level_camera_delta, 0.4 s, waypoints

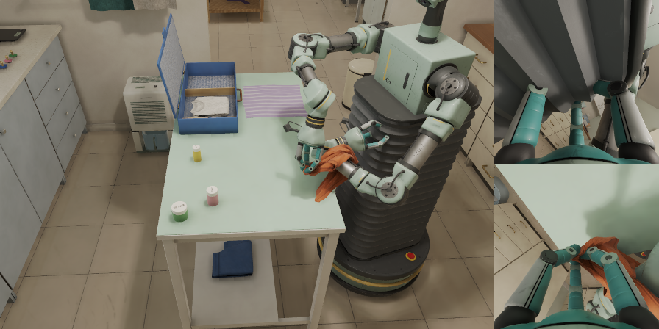R 187 889 994, -16 94 -30, 85 29 44, 1, tips 0 -1 146, 0 13 145, -11 4 149. L 495 858 1158, 95 -24 20, -27 -96 12, 16, tips 0 16 147, 14 -8 147, -13 -8 146. Base. Camera 1855, 0 66 75, 100 1 0

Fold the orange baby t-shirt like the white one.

R503497498499501502547t500528477i472470467m543478460 L510497502501502500499i500500500m500500500 B499499500
